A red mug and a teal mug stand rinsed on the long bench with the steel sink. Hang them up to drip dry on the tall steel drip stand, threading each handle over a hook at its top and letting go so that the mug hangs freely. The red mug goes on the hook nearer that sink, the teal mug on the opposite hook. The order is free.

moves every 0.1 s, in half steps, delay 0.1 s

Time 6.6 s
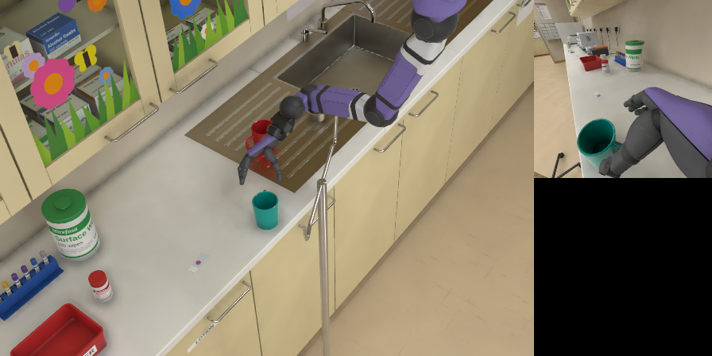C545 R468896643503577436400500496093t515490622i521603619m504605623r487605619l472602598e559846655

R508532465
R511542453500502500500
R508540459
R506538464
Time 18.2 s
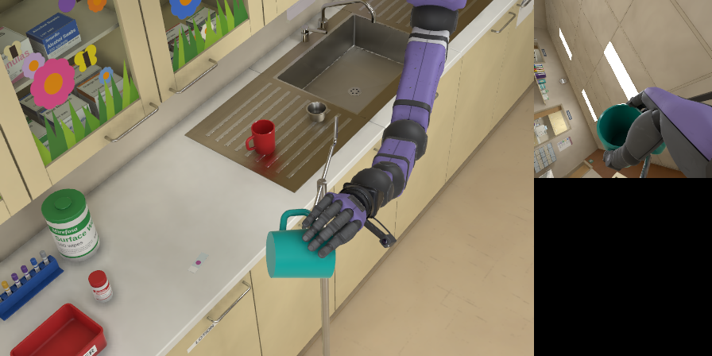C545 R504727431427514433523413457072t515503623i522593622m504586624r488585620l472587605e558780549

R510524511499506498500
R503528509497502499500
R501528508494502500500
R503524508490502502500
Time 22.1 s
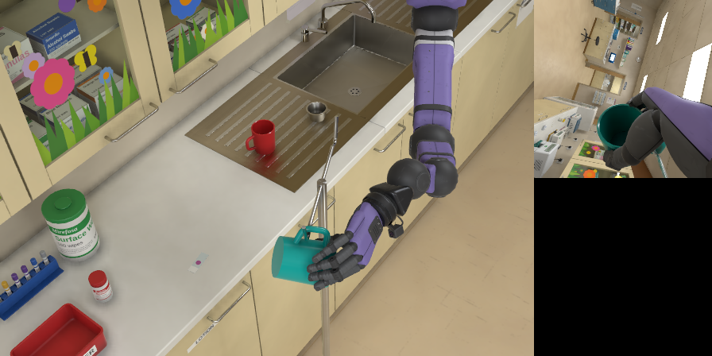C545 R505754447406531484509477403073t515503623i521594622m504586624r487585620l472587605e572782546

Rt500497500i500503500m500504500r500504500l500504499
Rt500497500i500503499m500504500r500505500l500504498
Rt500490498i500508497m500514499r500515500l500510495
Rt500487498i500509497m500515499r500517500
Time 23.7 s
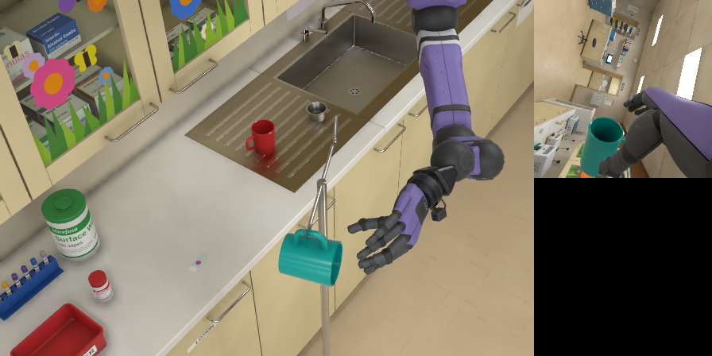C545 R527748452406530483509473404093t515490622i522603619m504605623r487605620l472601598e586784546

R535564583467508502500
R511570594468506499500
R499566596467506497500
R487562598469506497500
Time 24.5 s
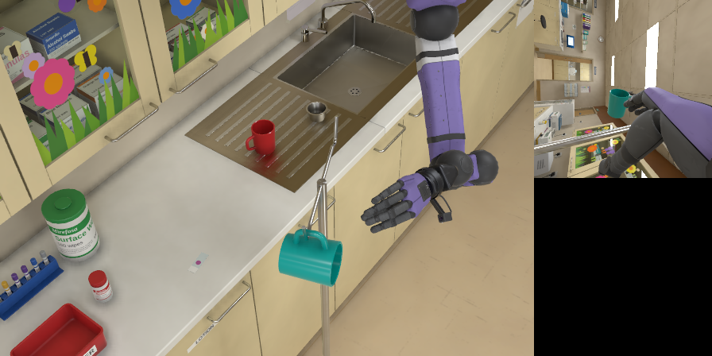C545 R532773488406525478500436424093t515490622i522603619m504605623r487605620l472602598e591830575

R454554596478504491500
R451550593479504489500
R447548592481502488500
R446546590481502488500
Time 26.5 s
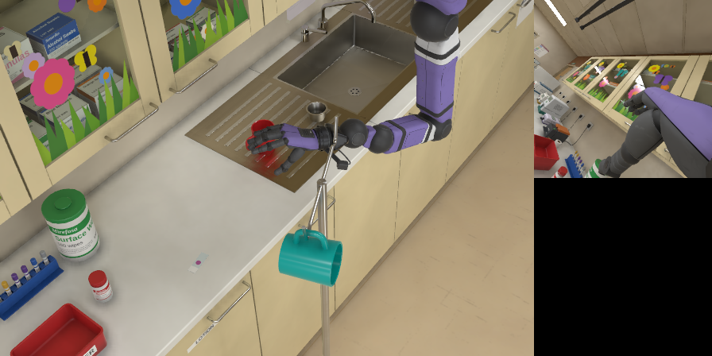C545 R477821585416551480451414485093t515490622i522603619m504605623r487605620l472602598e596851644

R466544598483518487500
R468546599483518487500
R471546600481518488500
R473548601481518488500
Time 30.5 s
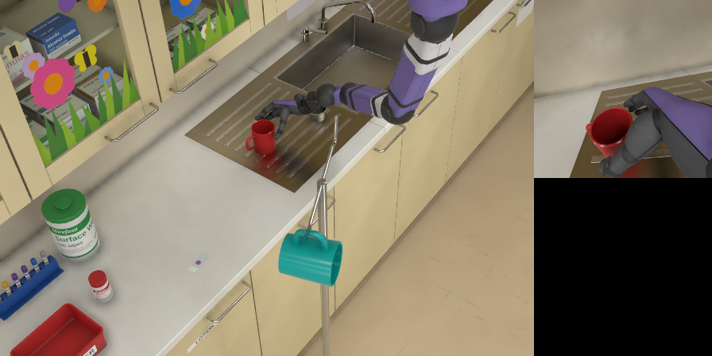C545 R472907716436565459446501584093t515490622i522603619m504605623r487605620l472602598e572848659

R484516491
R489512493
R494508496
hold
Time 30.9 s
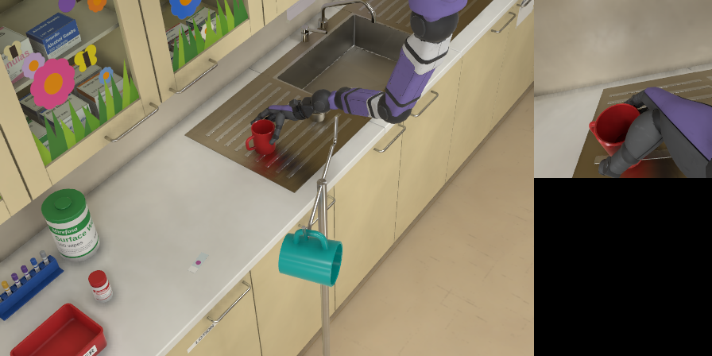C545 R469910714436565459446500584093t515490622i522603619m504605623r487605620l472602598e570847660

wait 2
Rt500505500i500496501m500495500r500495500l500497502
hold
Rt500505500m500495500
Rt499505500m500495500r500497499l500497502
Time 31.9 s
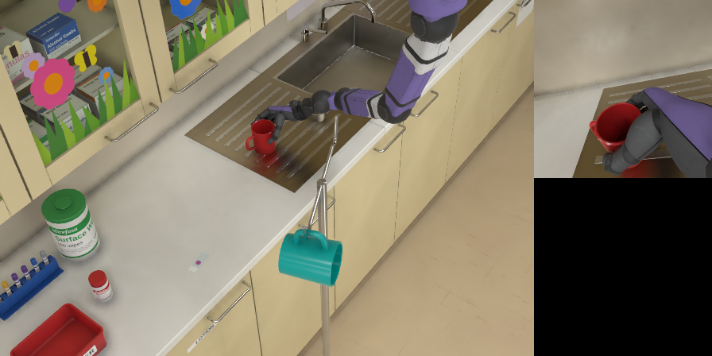C545 R469911714436565459446500584083t515499622i521599620m504596623r488597620l472596602e569847660

Rt500504500i500504499m500495500r500496500l500496502
Rt500499500m500495500r500496500l500496502
Rt500499500m500495500r500496500l500496501
Rm500495500r500496500l500496501
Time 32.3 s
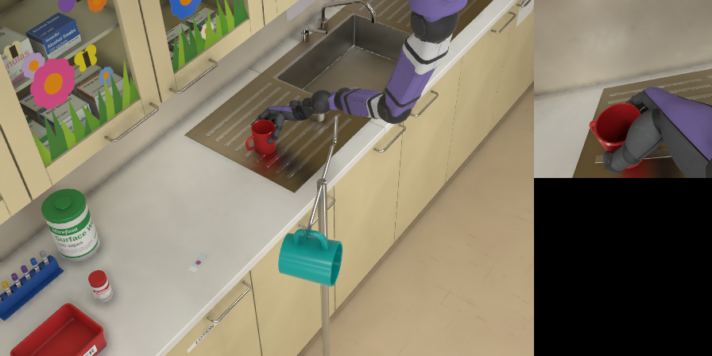C545 R469911714436565459446500584079t515501622i521600620m504590623r488592620l472591604e569847660

Rm500495500r500496500
Rt500507500i500496501m500498500r500499500l500502500
Rt501522499i499489502m500495499r500501500
Rt502536496i499483503m500491499
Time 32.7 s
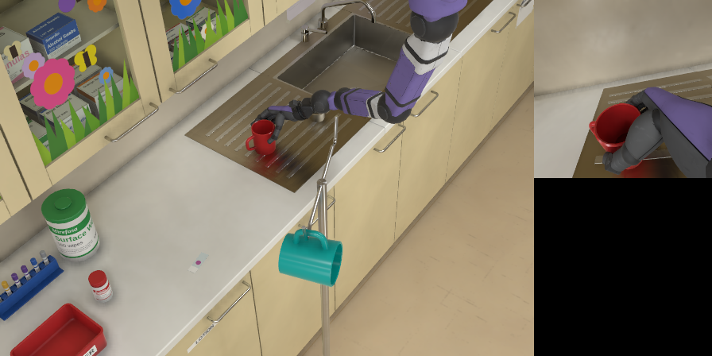C545 R469911714436565459446500584077t515501622i521599621m504587623r488588620l472588604e569847660

R498490501t502536495i499483503m500487499
R498472501t502539492i500481502m500479497r500498500l500498501
R498450501r500494500l501495502
R500432500t504541491i500482502m501481497
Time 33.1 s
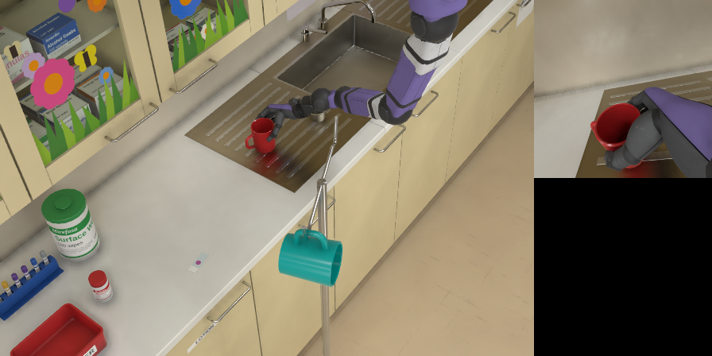C545 R469907713436565459446500584071t514504623i521592622m504586623r488588620l472589604e570848659

R499424492503500503500i500486501m501482497
R495428476505500507500
R491438465504498511500
R491452465505498513500
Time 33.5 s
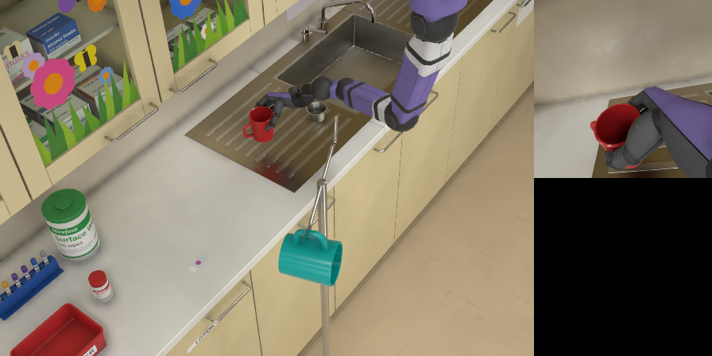C545 R468893710434564460446497584069t515503623i521589622m504586623r487586620l473585606e574849653

R493464470504498511500
R495476476503498508500t503542490i500489501r500496500
R495482487502498506500
R497490492
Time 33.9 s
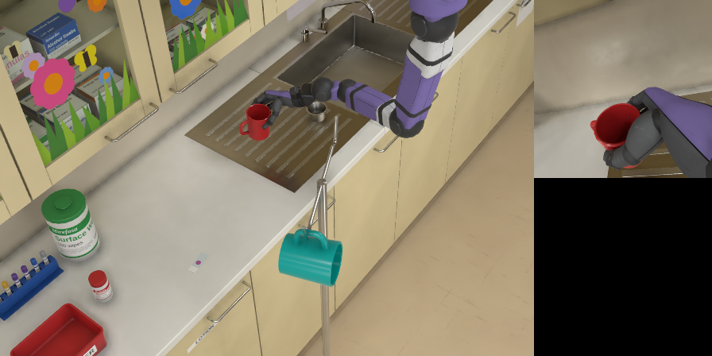C545 R467886704430560461445491583069t515504623i521590622m504586623r487586620l473585606e577851648

R500494494
hold
R500498500501500502500
hold
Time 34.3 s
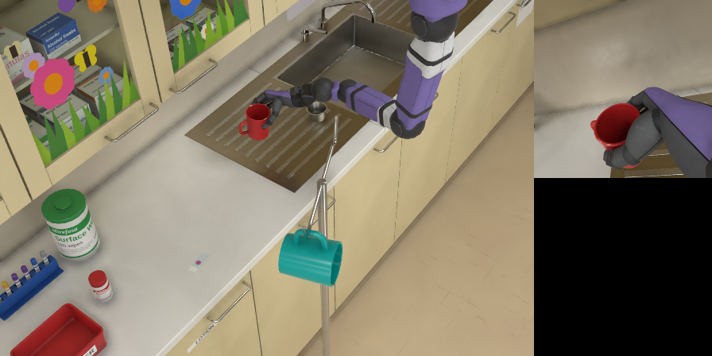C545 R467885703430560461445490583069t515504623i521590622m504586623r487586620l473585606e577851647

hold
R498482482502498506500
R494464460504498511500
R492448437506498517500
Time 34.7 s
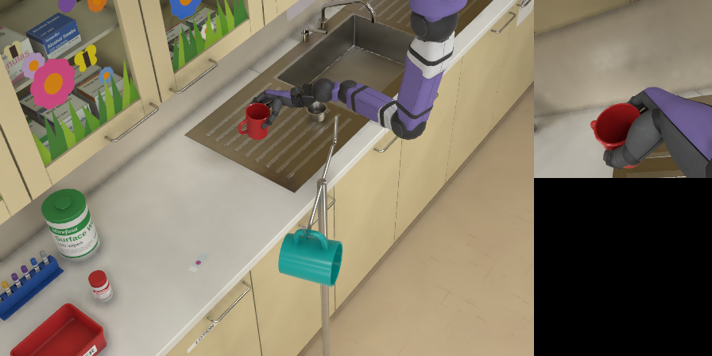C545 R466882701428558461445487583069t515504623i521590622m504586623r487586620l473585606e578851646

R490436427508496523500
R492428420509494524500
R494426419509494524500
R496424419508494523500
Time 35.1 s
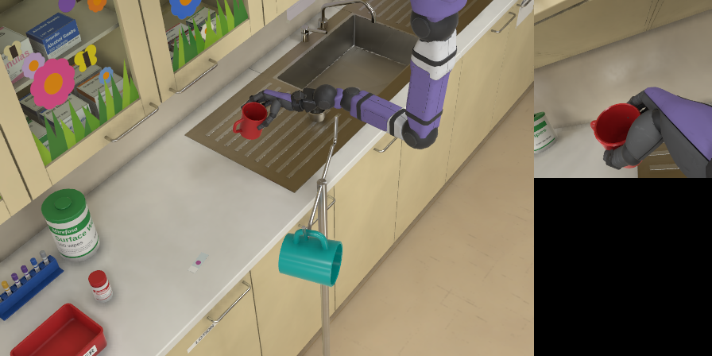C545 R464869685422549462445474580069t515504623i521590622m504586623r487586620l473585606e584852637

R496424419508492523500
R497424418509492524500
R498424420509492524500
R501424421508490523500
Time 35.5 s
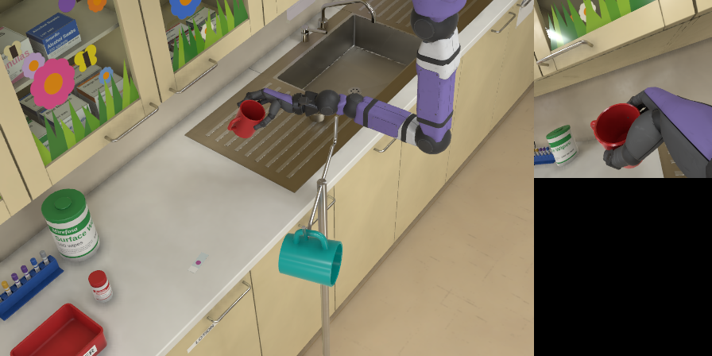C545 R463853668416538461447460575069t515504623i521590622m504586623r487586620l473585606e592852631

R500422423506490523500t501541490
R503422422506490523500
R503422420508490523500
R505422421508490523500
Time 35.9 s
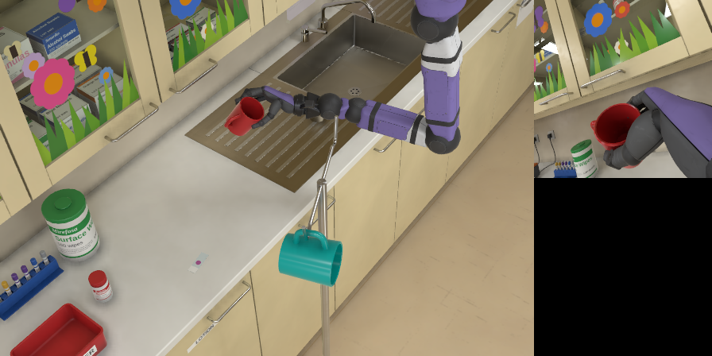C545 R464836651414527457450448569069t515504623i521590622m504586623r487586620l473585606e599851629

R507424421508490523500
R510424422508490523500
R510422422506488523500
R512422423506488523500
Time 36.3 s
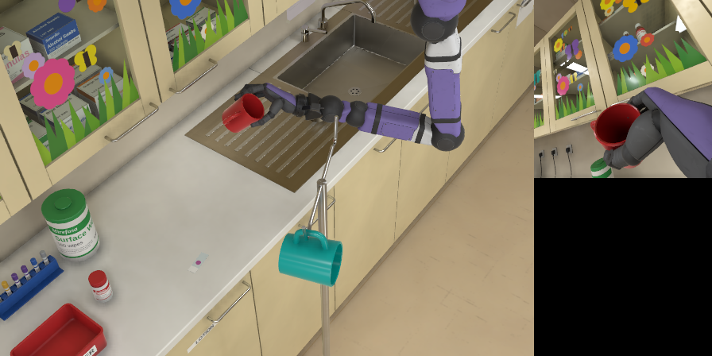C545 R465820634414516453454436562069t515504623i521590622m504586623r487586620l473585606e602851632

R514422422506490523500
R518424421506490523500
R520424422506490521500
R523424423506492521500
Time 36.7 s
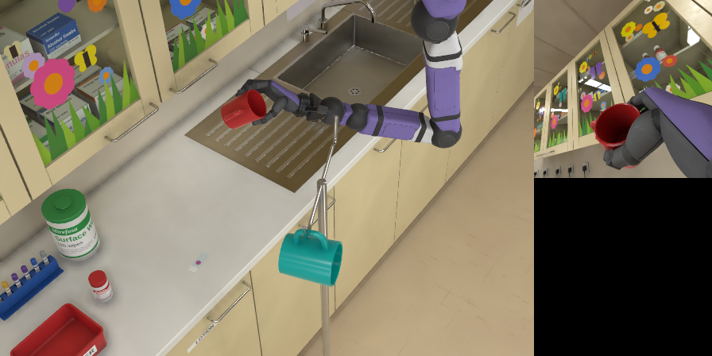C545 R469803618416505447461426555069t515504623i521590622m504586623r487586620l473585606e601851635

R523424423506492523500
R525424423506492523500
R525424423504492522500
R529426421504492522500
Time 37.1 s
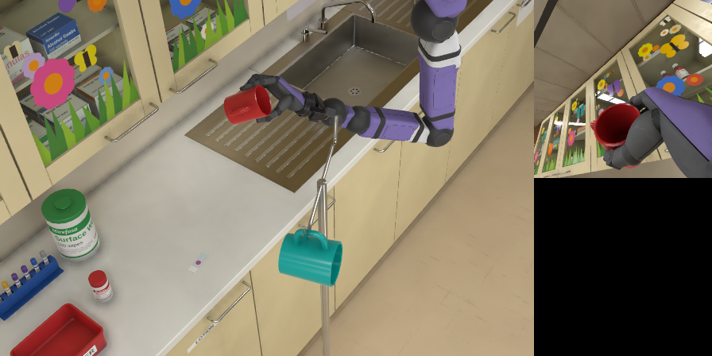C545 R474787601419495442470419550069t515504623i521590622m504586623r487586620l473585606e595851638

R529426423504492522500
R529426423504494522500
R531426422502494523500
R534428424502494523500
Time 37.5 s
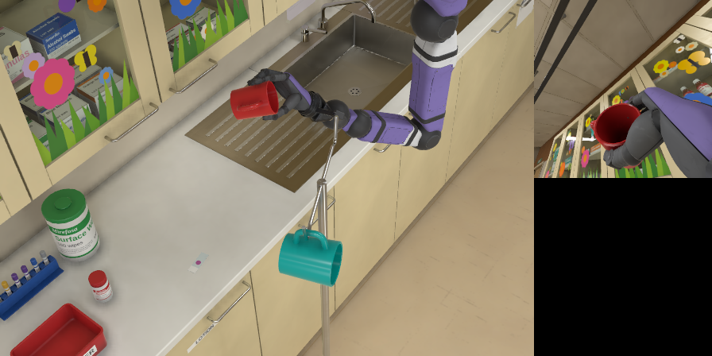C545 R480771585423484438480414547069t515504623i521590622m504586623r487586620l473585606e587852636

R536428425503494520500
R537426427502494518500
R539426426502496518500
R543426427504496516500
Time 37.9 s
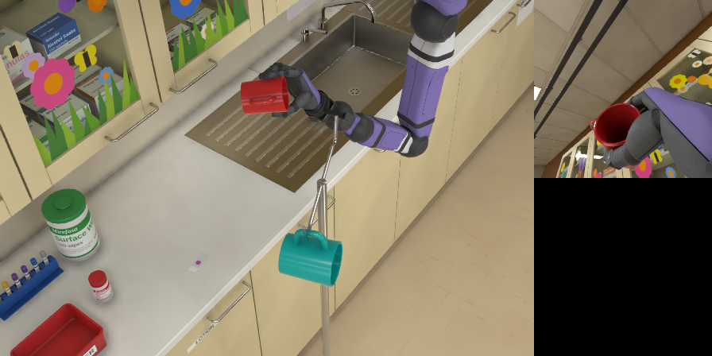C545 R488756569428475435491411545069t515504623i521590622m504586623r487586620l473585606e576851628

R547428430506496515500
R549428431505496513500
R552428432507496512500
R556430432509494512500
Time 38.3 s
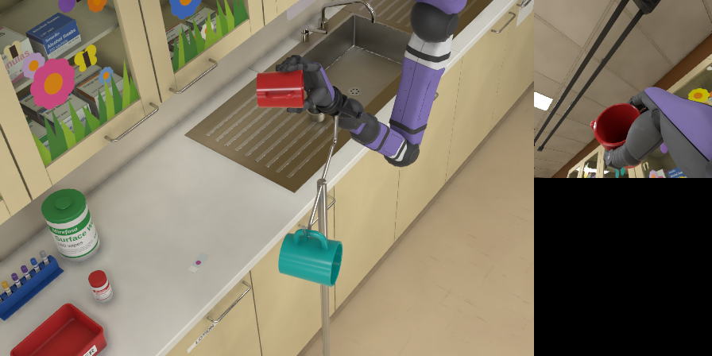C545 R498741554432470433499409541069t515504623i521590622m504586623r487586620l473585606e568848616

R559434434512494510500
R559440434514494508500
R556446439513494506500
R549460448513494506500
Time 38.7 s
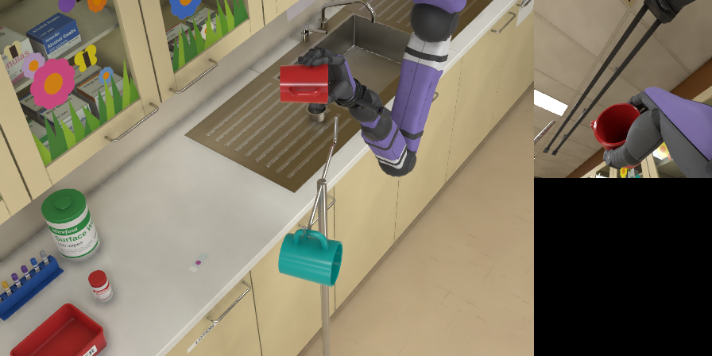C545 R510727540437473427503406533069t515504623i521590622m504586623r487586620l473585606e563843602

R542470457512494504500t500541490i499489501
R531480467510496503500
R523484477505496502500
R514490486505498502500
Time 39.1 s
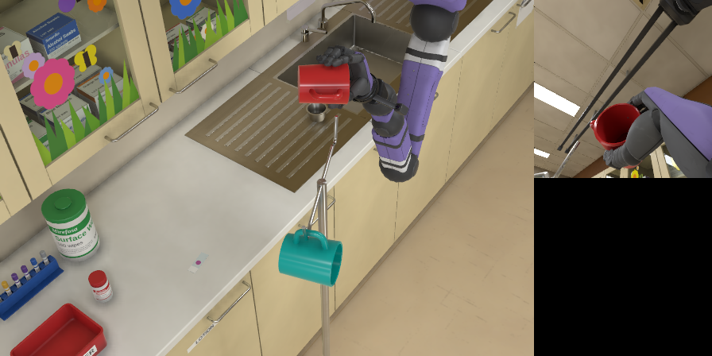C545 R519722531440477423504404526069t515504623i520590622m504586623r487586620l473585606e563838592

R510494492
R505498496
hold
hold
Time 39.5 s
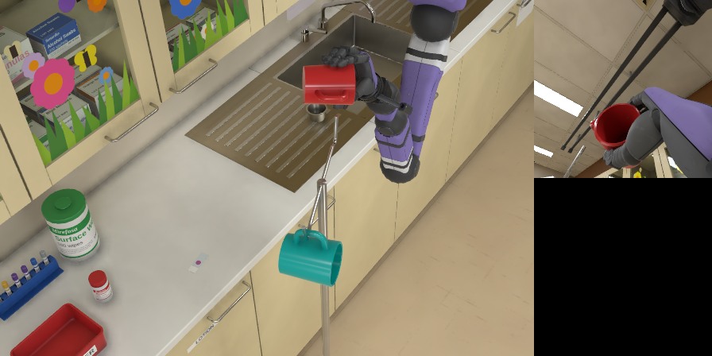C545 R521721530441478423504403524069t515504623i520590622m504586623r487586620l473585606e564837590

hold
R503506490
R508514480499500498500
R509522478501502497500
R506524483501502497500
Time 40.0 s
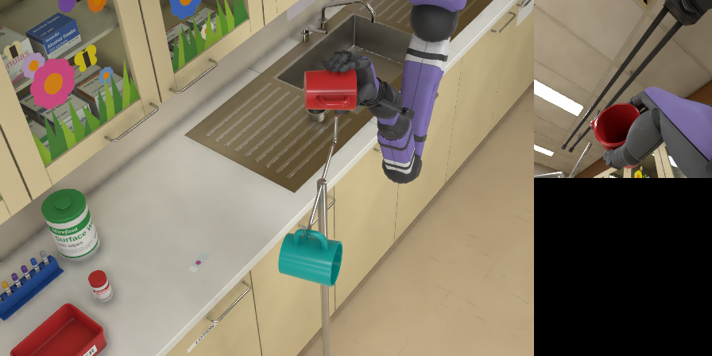C545 R521723527440479423503403524069t515504623i520590622m504586623r487586620l473585606e565837590

R501526487499502498500
R500528489
R498530490
R499530492
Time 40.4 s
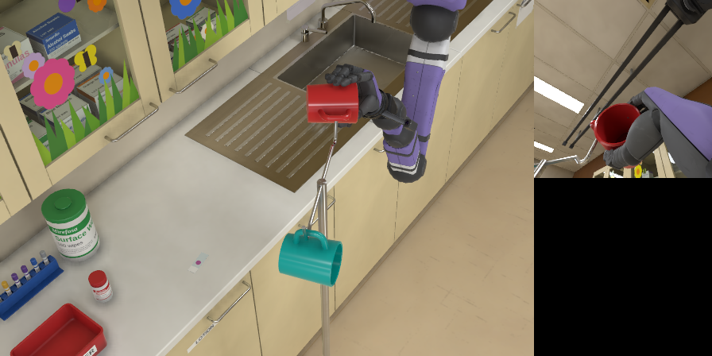C545 R522729525439479423502403524069t515504623i520590622m504586623r487586620l473585606e568840592

R498530490t499541490i501489502m501482498r500495500
R499528492497500499500
R499524492490500495500
R499520492482500492500
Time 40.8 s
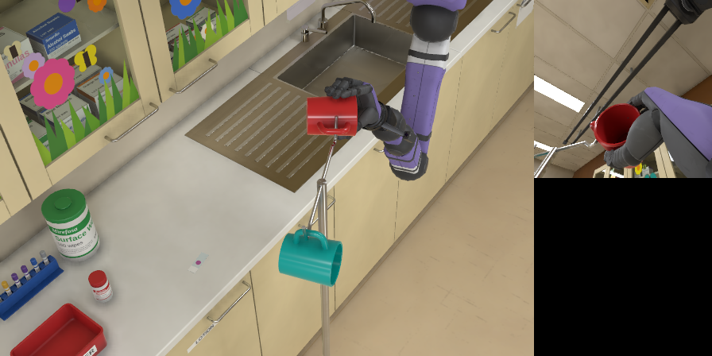C545 R521735523439479424501403526071t514504623i521593622m504586624r487586620l473585606e571842597

R499518492475500490500
R501520491471500490500
R502520489468500488500
R501520487467500486500
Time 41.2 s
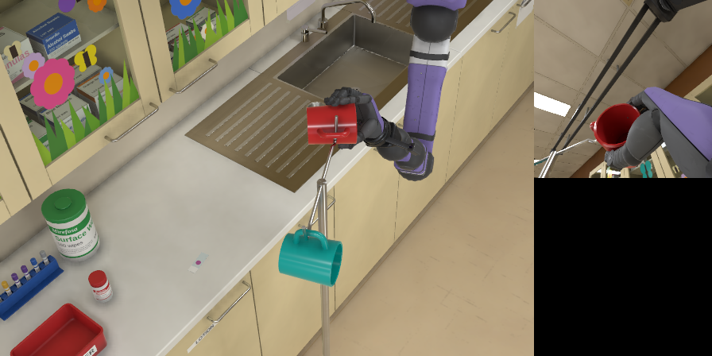C545 R522740521437470429494410543071t513504623i522593622m504586624r487586620l473585606e574843597

R500518487467500486500
R499516485468500488500t503541490r501496500
R496516484466500489500
R496514484466500489500
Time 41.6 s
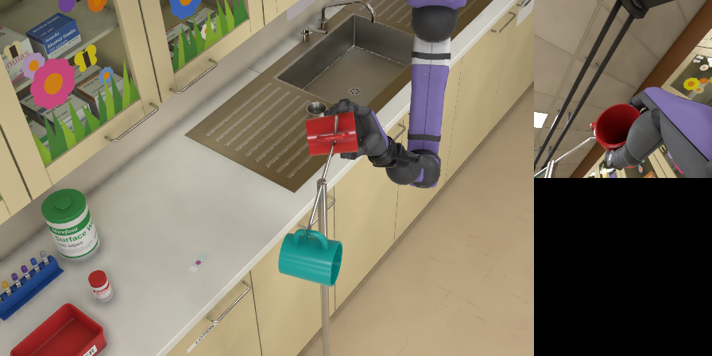C545 R522743519434459437487424563071t513504623i522593622m504586624r487586620l473585606e578841592

R496514484468500488500
R496512482470500488500
R494510483473500491500
R492508484478500493500
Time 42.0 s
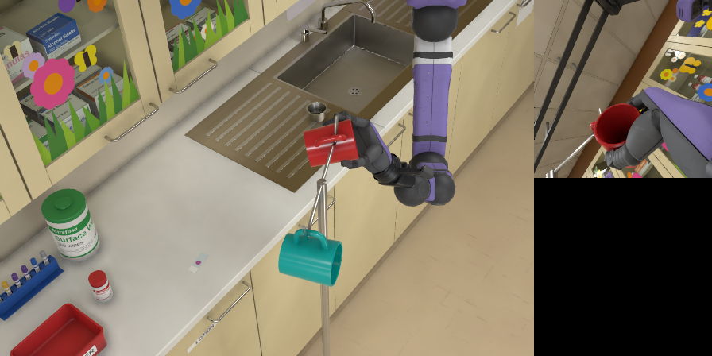C545 R521746516430451448481442579071t513504623i522593622m504586624r487586620l473585606e580835582

R493508488485500495500t504541490i498486501
R495504491490500495500
R495502493494500496500
R496502495497500497500
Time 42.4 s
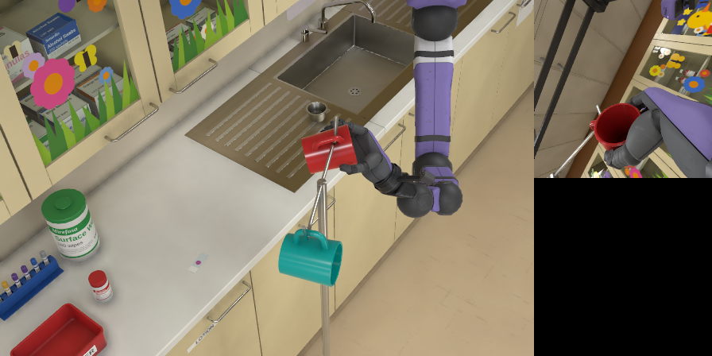C545 R520748514428449453479451585069t515504623i520590622m504586624r487586620l473585606e581830575

hold
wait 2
Rt501521498i500495501m500491499r500497500
Rt499500500i500499500m500499500r500499500
Rt500498500i500501500m500502500r500502500l500501500
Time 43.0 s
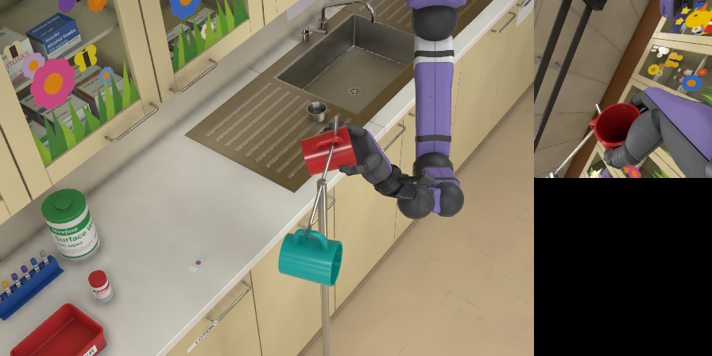C545 R519748514428449453479452585070t516504623i520591622m504587624r487586620l473585606e581829574

Rt500498500i500502500m500503500r500503500l500503499
R498500501t500498500i500504500m500505500r500505500l500504499
Rt500496499i500506499m500508500r500508500l500508497
Rt500490498i501511496m500515499r500515500l500512495
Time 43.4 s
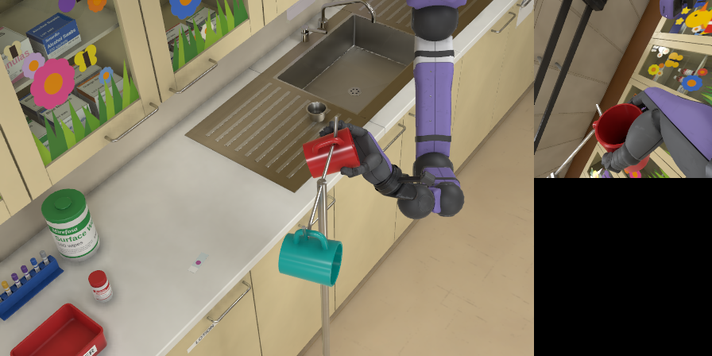C545 R519748514428449453479452585078t515499623i520594622m504590624r487589620l473587605e581829574

Rt500488498i501513496m500513499r500511501
Rt500490498i501507497l499508496
Ri500501500r500504499l499505497
R506504504t499498500
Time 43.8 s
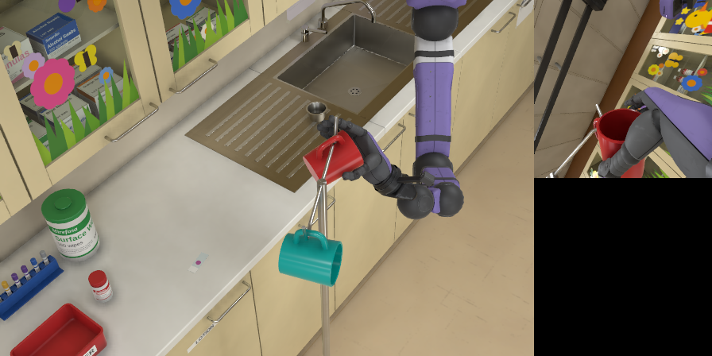C545 R519748514428449453479452585093t515487621i521606618m504604623r487602620l472599600e581829574

R517512511t499500501i500498501
R528520519t499502501
R536526523t500504501
R542528527t500505501
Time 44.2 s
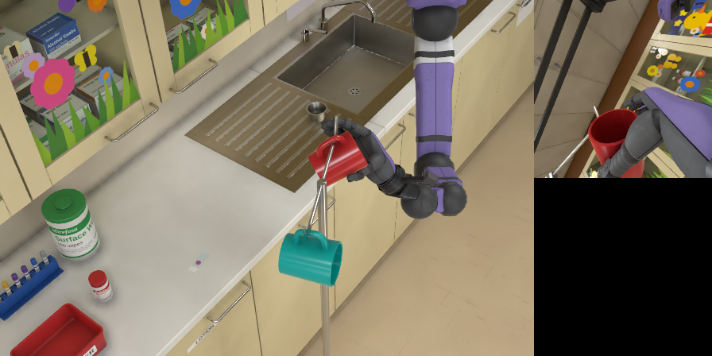C545 R522750516428449453479452585093t515484621i521604619m504605623r487605619l472602598e583831577

R547532530t500504501
R553538534t500504501
R561542539t500502500
R565540542498498501500
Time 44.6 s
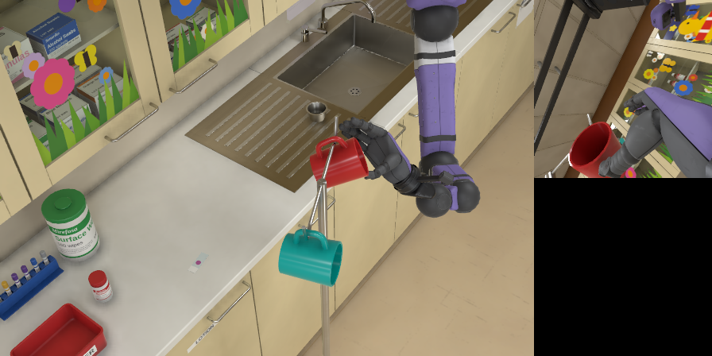C545 R532757522428449453479452585093t515489622i521604619m504605623r487605619l472602598e588837584

R562532541497496499500
R555522535497494499500
R549514529499494498500
R538508522499494498500
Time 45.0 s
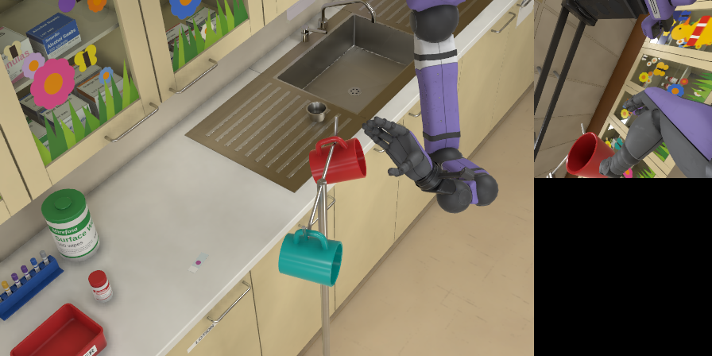C545 R545764530429449452476453585093t515491622i521604619m504605623r487605619l472602598e593842594

R527506516
R517504511498498501500
R511502507
R508500504
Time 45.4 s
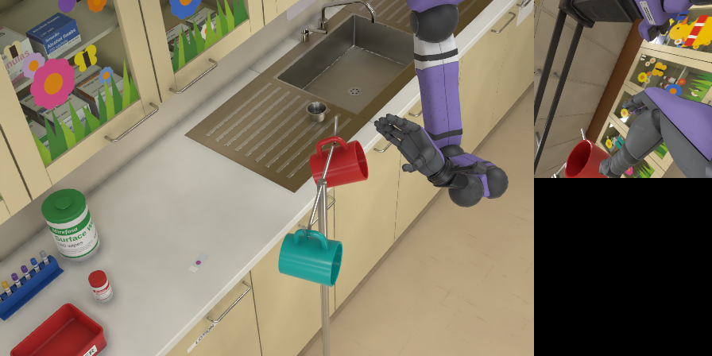C545 R551766534430449450473454584093t515490622i521604619m504605623r487605619l472602598e595844599

R503500501
hold
hold
hold
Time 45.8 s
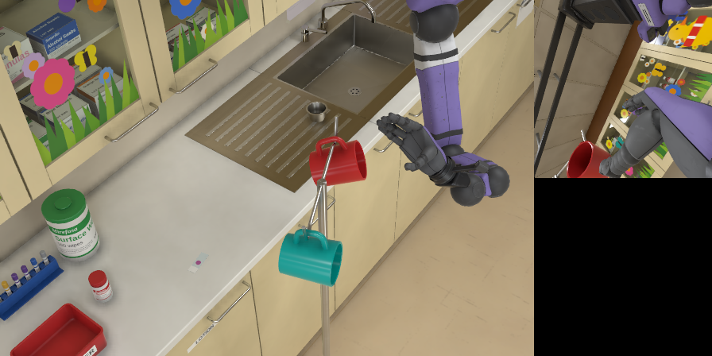C545 R552766535430449450473454584093t515490622i521604619m504605623r487605619l472602598e596844599

hold
hold
hold
hold
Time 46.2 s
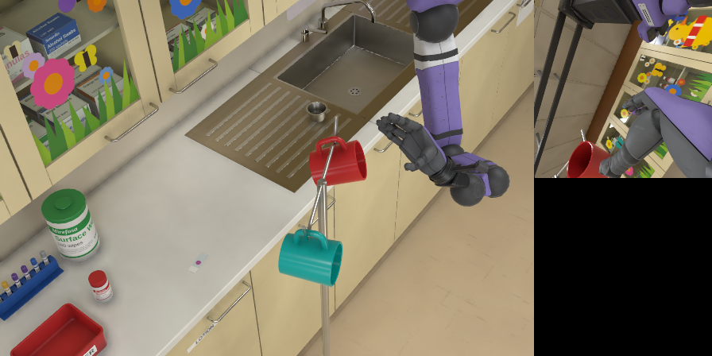C545 R552766535430449450473454584093t515490622i521604619m504605623r487605619l472602598e596844599

hold
hold
hold
hold
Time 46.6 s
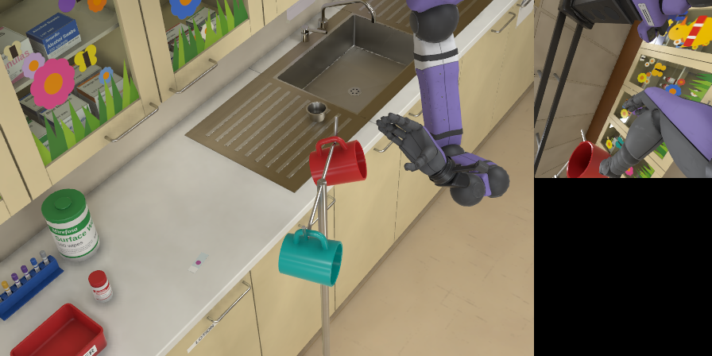C545 R552766535430449450473454584093t515490622i521604619m504605623r487605619l472602598e596844599

done
